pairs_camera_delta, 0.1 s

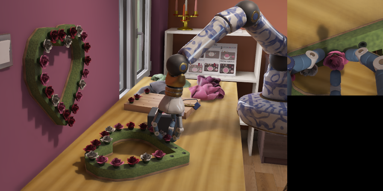R 84 141 1239, -11 96 25, -35 20 -92, 35, tips 0 -26 146, 22 13 146, -21 13 146. Base. Camera 529, 1 -96 -27

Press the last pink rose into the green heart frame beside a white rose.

position x=+0 y=-11 z=-2 grip=+3 thumb thumb_x=+0 thumb_y=-1 thumb_z=+0 index index_x=+1 index_y=+0 index_z=+0 middle middle_x=-2 middle_y=+1 middle_z=+0 | base forward=+0 left=+0 turn_left=+0.0
